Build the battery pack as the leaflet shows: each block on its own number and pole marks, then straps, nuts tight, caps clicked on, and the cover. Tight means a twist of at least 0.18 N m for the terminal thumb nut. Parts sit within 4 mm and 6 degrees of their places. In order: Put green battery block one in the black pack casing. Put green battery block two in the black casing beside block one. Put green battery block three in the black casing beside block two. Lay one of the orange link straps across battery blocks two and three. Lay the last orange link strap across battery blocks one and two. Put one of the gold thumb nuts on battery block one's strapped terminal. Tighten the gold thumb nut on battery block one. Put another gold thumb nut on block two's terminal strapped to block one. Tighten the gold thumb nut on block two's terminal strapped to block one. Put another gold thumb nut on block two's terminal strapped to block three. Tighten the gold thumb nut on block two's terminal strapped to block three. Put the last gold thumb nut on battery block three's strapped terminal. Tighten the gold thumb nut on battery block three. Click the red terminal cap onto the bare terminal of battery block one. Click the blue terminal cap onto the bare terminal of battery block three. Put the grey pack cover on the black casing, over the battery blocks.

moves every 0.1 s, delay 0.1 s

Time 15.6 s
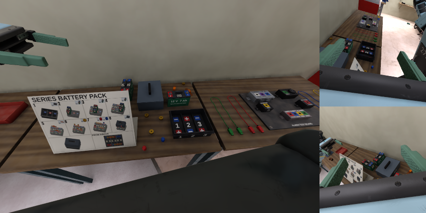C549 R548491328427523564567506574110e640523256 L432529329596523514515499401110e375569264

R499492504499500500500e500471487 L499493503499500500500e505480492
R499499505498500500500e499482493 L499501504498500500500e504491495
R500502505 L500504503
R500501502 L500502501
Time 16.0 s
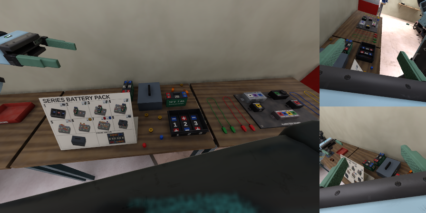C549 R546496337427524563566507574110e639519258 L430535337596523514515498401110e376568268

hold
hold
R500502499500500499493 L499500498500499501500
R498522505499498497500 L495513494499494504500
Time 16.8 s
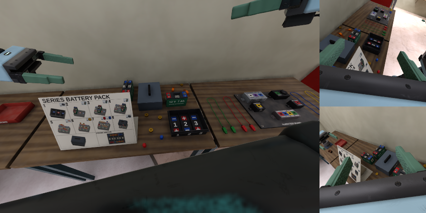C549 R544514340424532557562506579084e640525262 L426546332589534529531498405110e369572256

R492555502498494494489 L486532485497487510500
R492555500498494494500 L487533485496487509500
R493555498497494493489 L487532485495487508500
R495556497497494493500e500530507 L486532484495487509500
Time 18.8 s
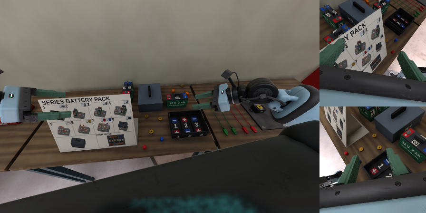C549 R537587337424557532539500592056e637564270 L415571321565557550561500421110e358568224

B554499500
B560499500
B561499500
B559500500
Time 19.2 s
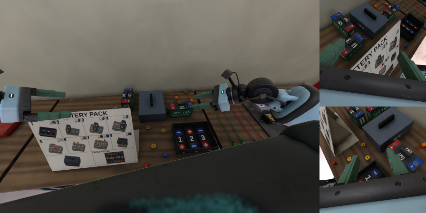C549 R537587337424557532539500592056e637563270 L415571320565558550561500421110e357568224

B554500500
B546499500
B535499500
B522500500
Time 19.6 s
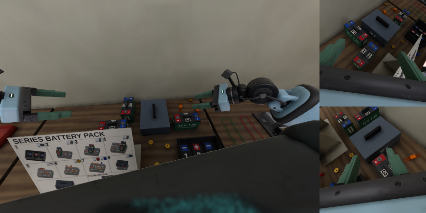C550 R537588337424558531539501592056e638563267 L415571320565558550561500421110e358568222

hold
hold
hold
hold
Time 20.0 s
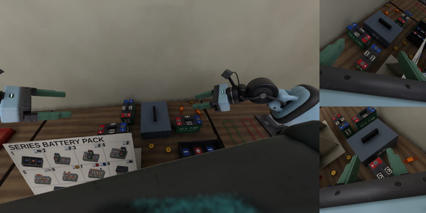C549 R537587337424557531539500592056e637564271 L415571320565557550561500421110e358568225

hold
hold
hold
hold
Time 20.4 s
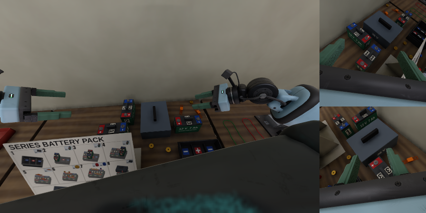C549 R537587337424557531539500592056e637563270 L415571320565558550561500421110e358568224

hold
hold
R481505499499497499500e485531514
R462510497499495498500e470551528
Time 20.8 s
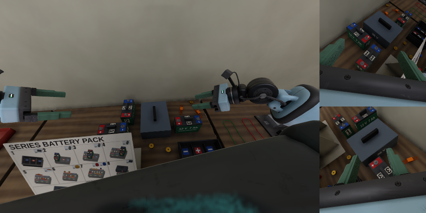C549 R537587337424557531539500592056e637563270 L415571320565558550561500421110e357568224

R451512497499493498500
R449512497500493498500
R448512497500493497500
R448512496499493497500
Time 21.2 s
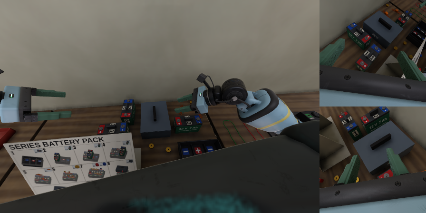C549 R518592336423560524530500596056e622584284 L415571320565558550561500421110e358568224

R448513496499493498500
R448513496500492498500
R449513496500492497500
R449512496499493497500
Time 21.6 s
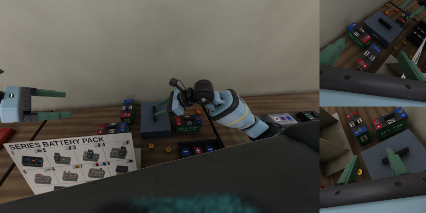C549 R492598334424563513517500599056e601594297 L415571320565558550561500421110e357568224

R449512496499493498500
R449512496500493498500
R449513496500493497500
R449513497500493497500
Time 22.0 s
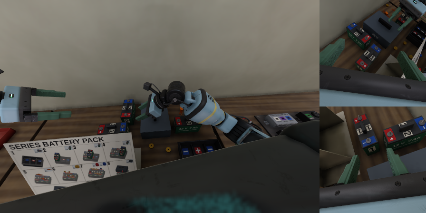C549 R469604332425566504506500600056e579597305 L415571320565558550561500421110e357568224

R449512497500493498500
R449512496500493498500
R450513496501493498500
R451516497501493498500
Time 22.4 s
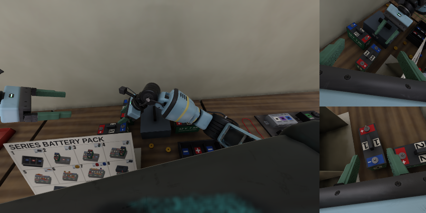C549 R446610331428569496494501600056e558595309 L415571320565558550561500421110e357568224

R462518498500495499500
R475520498
R488515499500500500500
R496506500
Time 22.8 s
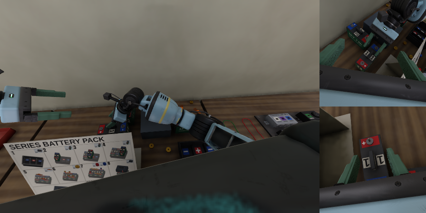C549 R433617330430571492488500599056e542593308 L415571320565558550561500421110e358568224

hold
hold
R500509497500500500480
R499516495500500500474
R499518496
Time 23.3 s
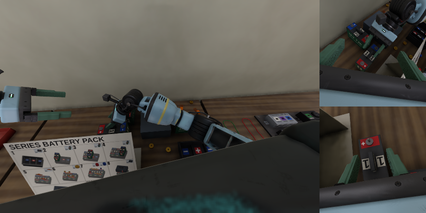C549 R431620329430571492488500599048e541594308 L415571320565558550561500421110e357568224

R499513499500500500493
R500510500
R500507500
R500505500
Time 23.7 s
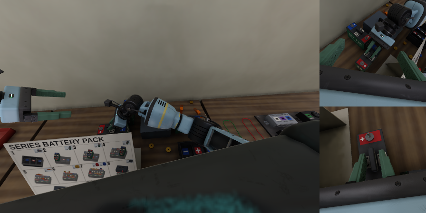C549 R431626328430571492488500599027e541596306 L415571320565558550561500421110e357568224

hold
hold
R500499500500500500474
hold
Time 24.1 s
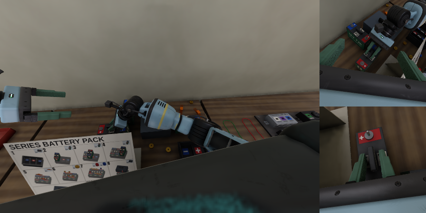C549 R431627328430571492488500599027e541596305 L415571320565558550561500421110e357568224

hold
hold
R500499501
R500493501
R500485500
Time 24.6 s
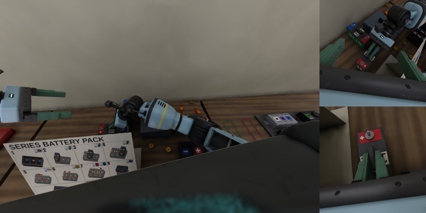C549 R431627328430571491488500599012e541596305 L415571320565558550561500421110e357568224

R500472500
R499460500e498489507
R500452499
R501457498
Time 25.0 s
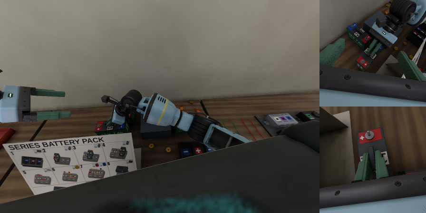C549 R431620328431572492488500599012e540593307 L415571320565557550561500421110e358567224

R500472499
hold
hold
hold
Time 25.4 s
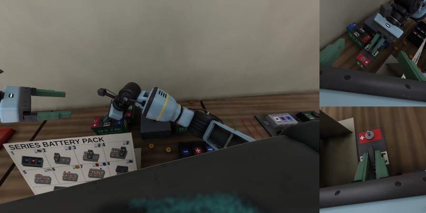C549 R431610328431572492488500599012e540590309 L415571320565558550561500421110e358568224

hold
R502494499500500502500
R510487498500496502500
R525475497500489501500
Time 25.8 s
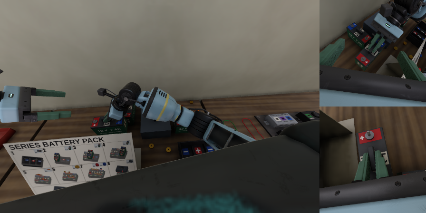C549 R431609328430571491488500599012e540590309 L415571320565557550561500421110e358568224

R537466497501484500500
R541465498501482500500
R542469498500482500500
R543471499500483501500
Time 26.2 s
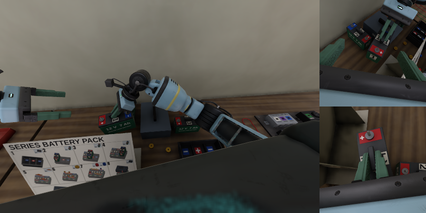C549 R446598327436572475464500593012e548586314 L415571320565558550561500421110e357568224

R546475500501483501500
R548479501501482501500
R550483500500482500500e523495503
R551487499500483500500e524498501
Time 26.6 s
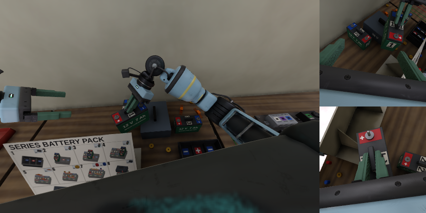C549 R463590327443573461444500583012e558581318 L415571320565557550561500421110e358568224

R551493496501483500500e526499500
R551497494501482500500e532494500
R550500491500482500500e539485502
R550503488500483500500e541482500
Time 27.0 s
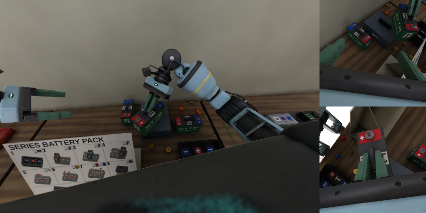C549 R484589325456574449424499565012e569580318 L415571320565557550561500421110e358568224

R549506484500483499500e540484497
R546507480501482499500e537484496
R544509477501482499500e534487493
R542508474500483499500e532488492
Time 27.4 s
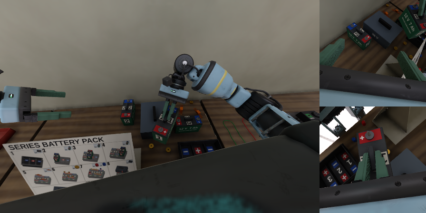C549 R506594316473575440408499539012e586573317 L415571320565558550561500421110e357568224

R541507472500483499500e530488491
R539509470500482499500e526495489
R537507469500482500500e523497488
R534506468500483500500e523491490
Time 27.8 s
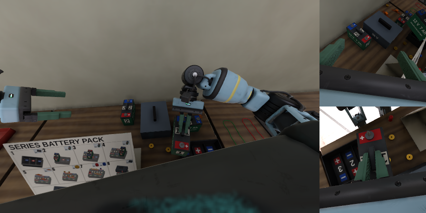C549 R523599304490576436401499514012e598570313 L415571320565557550561500421110e357568224

R530505470500485499500e519490492
R523502476500488499500e513495493
R515500485500492499500e508498495
Re504499498
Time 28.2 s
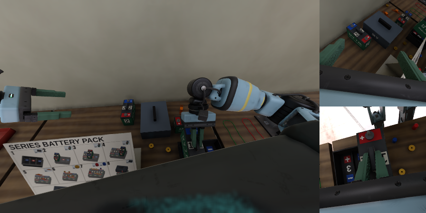C549 R534603291504577437400499493012e606568309 L415571320565558550561500421110e357568224

R502496500
hold
hold
R500495501499500500500
R500496500
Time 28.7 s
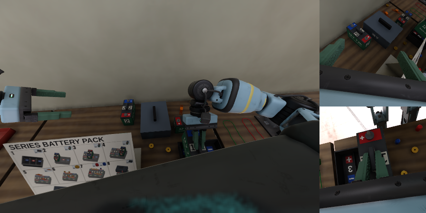C549 R535603291505577437400499491012e607568308 L415571320565558550561500421110e357568224

R500502498498500499500
R501509496498501499500
R501515497
R500516500
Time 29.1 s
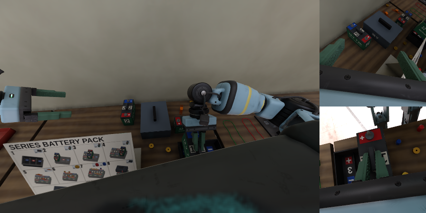C549 R535606290505576435400500492012e607570307 L415571320565558550561500421110e357568224

R500510500
R500502498e500500500
R500497497e501498501
R500496497499500500500e500498501
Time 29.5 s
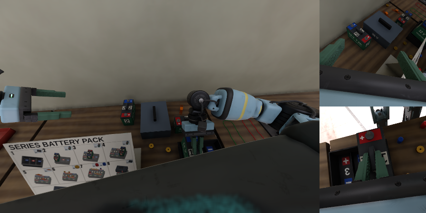C549 R536613289505576435400500492012e608572305 L415571320565558550561500421110e357568224

R499497502496500499500e498500501
R499499506493500499500e495503502
R499503506493500500500e495504502
R499505504496500500500e497504501
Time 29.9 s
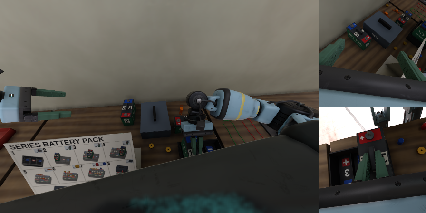C549 R536614289505573432400500492012e607573306 L415571320565558550561500421110e357568224

R499505502e497503501
R499504502e497502501
R499501501e498501501
Re499499501
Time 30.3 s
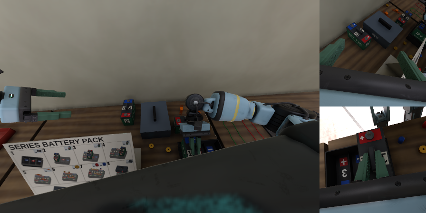C549 R535618290505571430400500492012e606575306 L415571320565558550561500421110e357568224

hold
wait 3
R499494500
hold
hold
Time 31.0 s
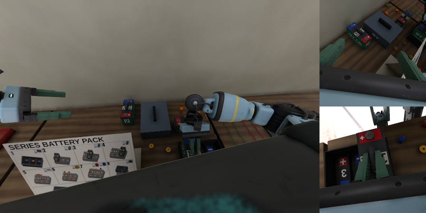C549 R535619290505571430400500492012e606576306 L415571320565558550561500421110e357568224

hold
R499495501498500500500
R499497501
R499502501
R499507501499499501500
